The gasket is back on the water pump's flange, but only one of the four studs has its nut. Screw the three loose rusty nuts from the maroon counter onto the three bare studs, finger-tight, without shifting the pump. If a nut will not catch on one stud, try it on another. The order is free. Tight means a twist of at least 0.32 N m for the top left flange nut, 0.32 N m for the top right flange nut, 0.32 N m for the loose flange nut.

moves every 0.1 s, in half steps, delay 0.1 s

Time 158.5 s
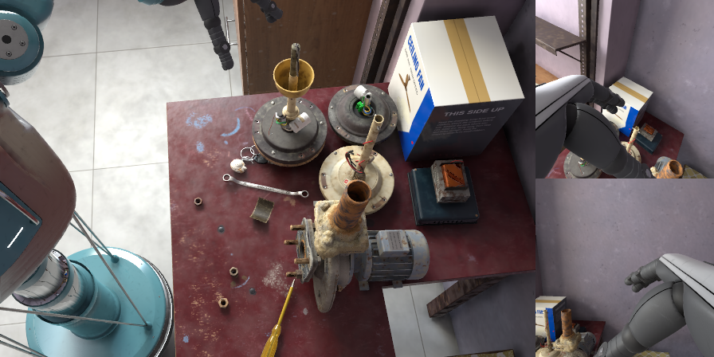C566 R431654243540560569590460483096t515488623i521606624m504606625e336684203 L493652367558565451446487417096t515512623i521394624m504394625e427633435

hold
R500504500 L500506500
R500518500e502520500 L502518500e500518500
R502534500e504538498 L502532500e500534498
R502548498e502548498 L502546500e498544498
R502552498e498550498 L504552498500500502500e500542498
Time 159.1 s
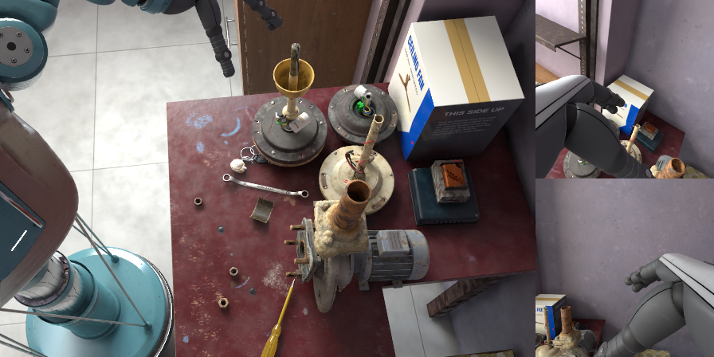C566 R431661243540560569590460483096t515488623i521606624m504606625e336690203 L494658367558565452446487417096t515512623i521394624m504394625e427639435

R500550500e500548498 L504550498e503540496
R500542500e502544496 L503544496502500502500e505538495
R500540500e503542496 L505546495e507540493
R500542500e503544496 L507548495502500502500e507540495
R500538500e503542496 L507544495e507540493
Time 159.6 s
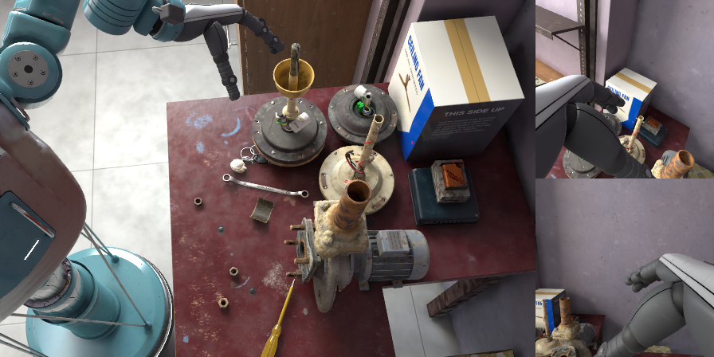C566 R431673243540560569590460483096t515488623i521606624m504606625e336703202 L495672366557567452446487417096t515512623i521394624m504394625e428649434

R498526500e507536493 L503532496500500502500e505538493
R498510502 L502516498
hold
hold
hold
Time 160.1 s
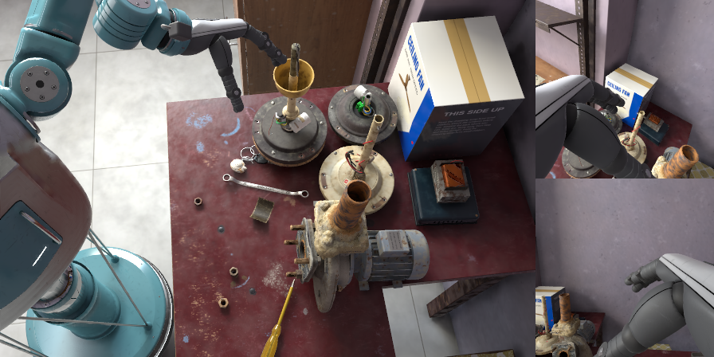C566 R431676243540560569590460483096t515488623i521606624m504606625e337707201 L495676366557567452446487417096t515512623i521394624m504394625e429654433

hold
hold
L500500500i499500500m500507500
Li497500500m500533494
Li495500500m501556473
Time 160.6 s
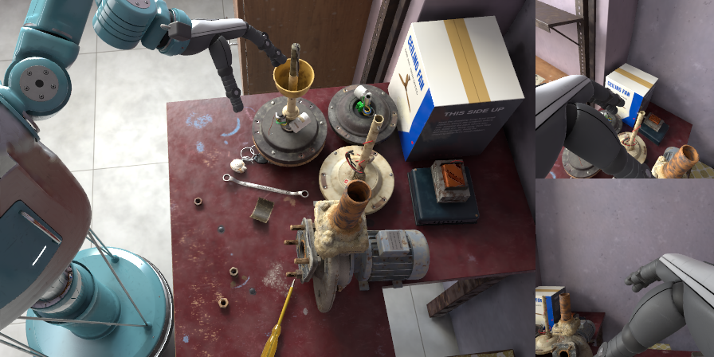C566 R431677243540560569590460483096t515488623i521606624m504606625e337707201 L495676366557567452446487417096t515512623i520394624m504404625e429654433

Li495500500m502552456
Lm502529460
Lm501509477
Lm500503491
Lm500501494
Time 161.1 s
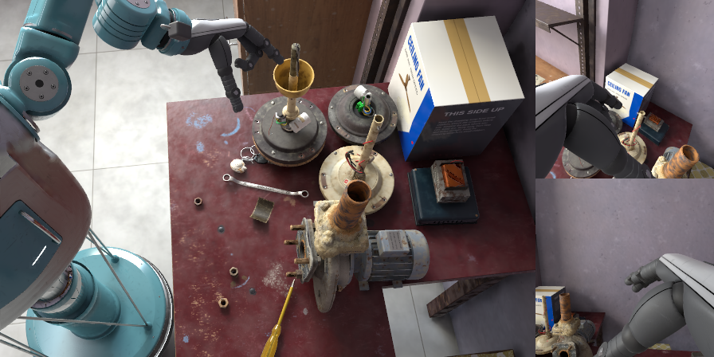C566 R431677243540560569590460483096t515488623i521606624m504606625e337707201 L496676365557567452446487417072t515512623i515395624m506456579e429654433

hold
hold
L503504496502504500500
L510514487508512501500
L521526473514522502500
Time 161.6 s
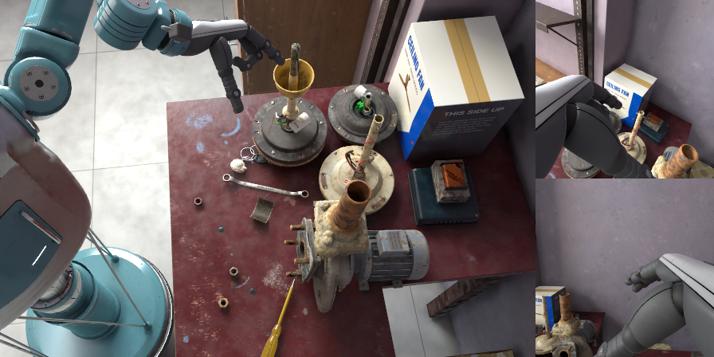C566 R431677243540560569590460483096t515488623i521606624m504606625e337707201 L496677364554569452443489419072t515512623i515395624m506457574e430655433

L531540460520534502500
L536556449526546501500
L537572439532556500500e553530488
L532590430538566497500e560540483
L525608423544576495500e562548481
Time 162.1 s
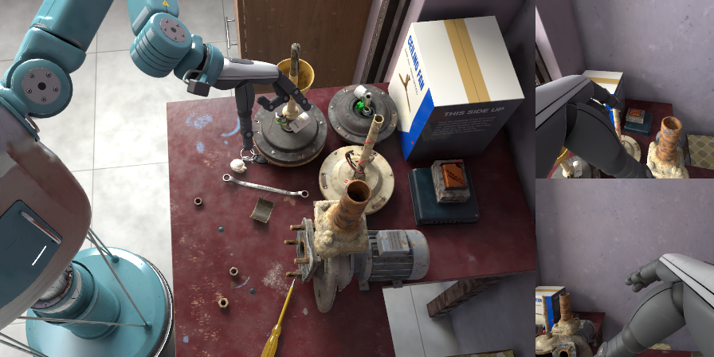C566 R431677243540560569590460483096t515488623i521606624m504606625e337707201 L504694350532582453413506451072t515512623i515395624m506457574e443661429

L513624420547582490500e560554479
L494636418547588486500e557560473
L474646420546594482500e551568472
L455652423544596479500
L433650429538598477500
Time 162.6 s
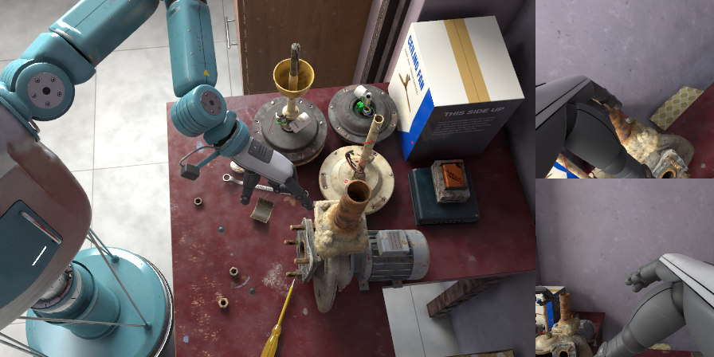C566 R431677243540560569590460483096t515488623i521606624m504606625e337707201 L501731330513596475409522536072t515512623i515395624m506457574e458678422

L416642437531596476500
L403628445525592473500
L396612454517586474500
L397594462511576476500
L404574471506564479500
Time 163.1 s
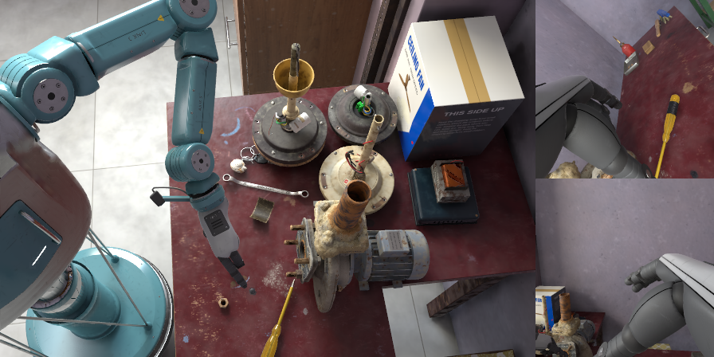C566 R431677243540560569590460483096t515488623i521606624m504606625e337707201 L476764316521596483471523593072t515512623i515395624m506457574e462698415

L419556479500552482500
L438538485499540488500
L461522491499524492500
L481510496500510496500
hold
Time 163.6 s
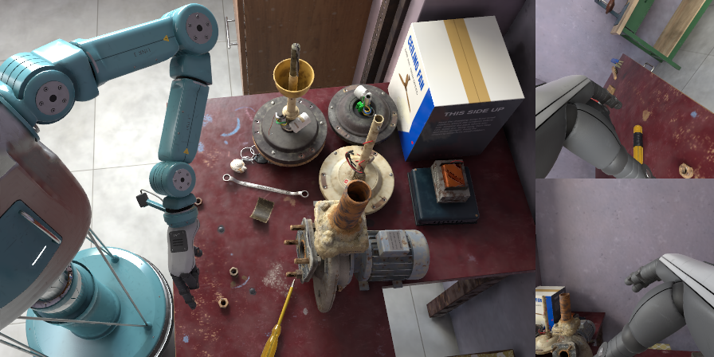C566 R431677243540560569590460483096t515488623i521606624m504606625e337707201 L462773312525594476503524597072t515512623i515395624m506457574e461706413

L500500500500500502500
hold
hold
hold
hold
L506510499504500503500t500497501i500503501
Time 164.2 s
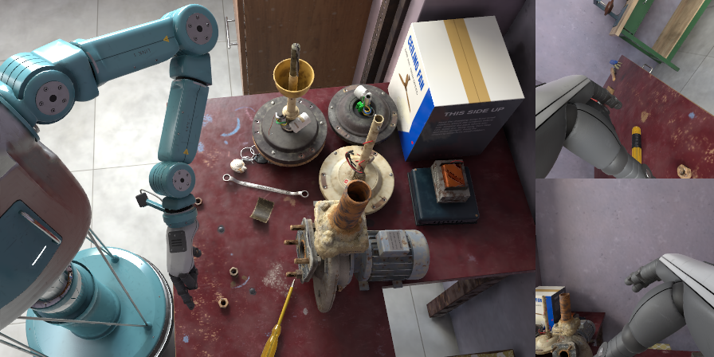C566 R431677243540560569590460483096t515488623i521606624m504606625e337707201 L461773312524594476503524597072t515512623i515395624m506457574e461705413

L512524497507500507500t500494502i500511503
L517538492509502509500t500480504i500526504m501500497
L521546491512502513500t500497501i500506501m501500500
L523548491514502512500t500498500i500499499
L523548491514502512500t500503498i500493498
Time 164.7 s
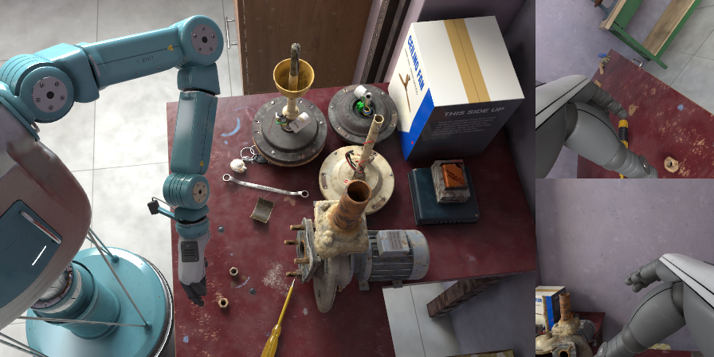C566 R431677243540560569590460483096t515488623i521606624m504606625e337707201 L466783311515598485503515599056t515503626i515408627m507457574e465709407

L521548491514500512500i500499499
L521548491514500512500t500497499i500502499
L521550491514502512500t500496500i500504500
L521548491512502513500t500493500i500504500
L519538494509500511500i500505500e521498457
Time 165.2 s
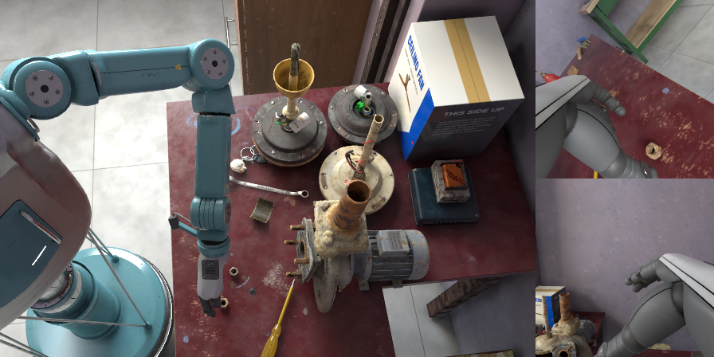C566 R431677243540560569590460483096t515488623i521606624m504606625e337707201 L471797309503600496503503600051t516499625i515410625m507457574e470711396

L513526494509500507500i500505500
L508514497504500503500t500496500i500504500
Lt500496500
Lt500489500i500510500m500500499
Lt500499500i500501500m499500500
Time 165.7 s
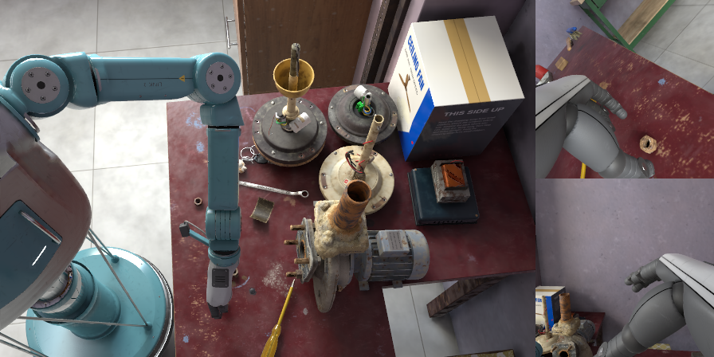C566 R431677243540560569590460483096t515488623i521606624m504606625e337707201 L473800308500600500503500600040t515491625i515417626m507457574e472711391

L500502500t500494500i500507500
L504512498500502500500t499500500i500499500
L505526495500504500500t500494499i500508499
L505532493500506500500t501479497i502522496m500500497
L505532493t500497500i500504500m501500500
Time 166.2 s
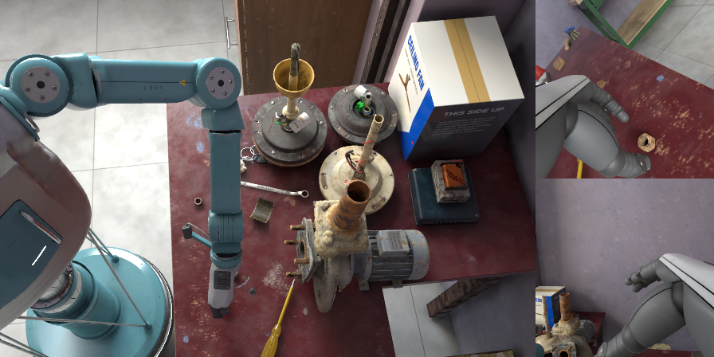C566 R431677243540560569590460483096t515488623i521606624m504606625e337707201 L474805308500600500506500600025t515482624i516428625m506457574e473712388

L503532496500502500500t500498501i500499501
L502534500t500498500i500501500m500500501
L500528500t500500501i499499500m500500501
L500520500t500494499i500507499
L498514500t500501500i499497501
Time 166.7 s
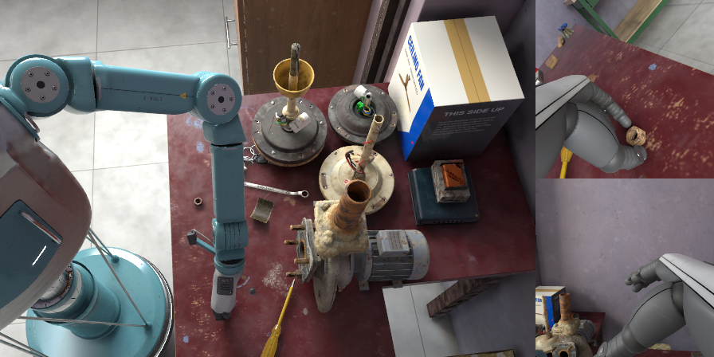C566 R431677243540560569590460483096t515488623i521606624m504606625e337707201 L474812307500600500506500600019t515478624i515431625m506457574e473715383

L498514502
hold
Li499494501
hold
Lt499500501i499492501
L498512504t499498501i499497501
L497506506t500497500i500501500
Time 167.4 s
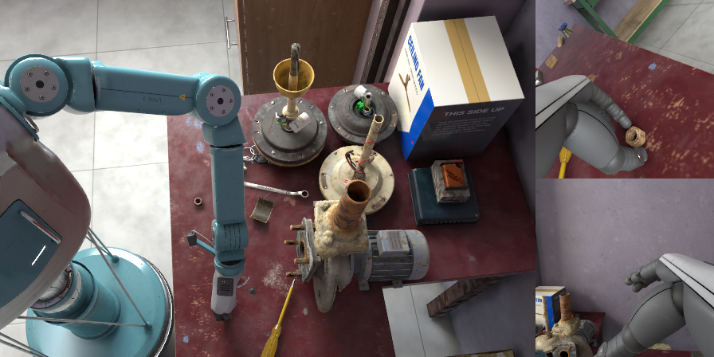C566 R431677243540560569590460483096t515488623i521606624m504606625e337707201 L474812307500600500506500600020t515478624i515431625m507457574e473716383

L495502509t500491498i501509498m500500498
L495500507t501485496i502516496m500500497
Lt501485496i502515496m500500497
Lm500500497
Lm500500497
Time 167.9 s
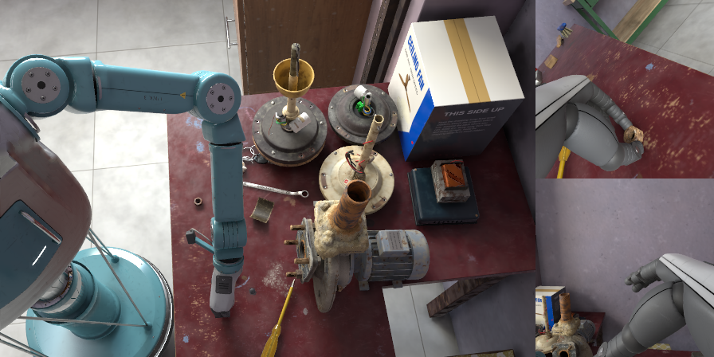C566 R431677243540560569590460483096t515488623i521606624m504606625e337707201 L474812308500600500506500600008t515470623i516439624m507457571e472716384

R500500500 Li501510498m500500497
Lt501489497i501510497m500500497
L500498500i501511497m500500497
L500492500
L500480500502502500500t501488497i502512496m500500497
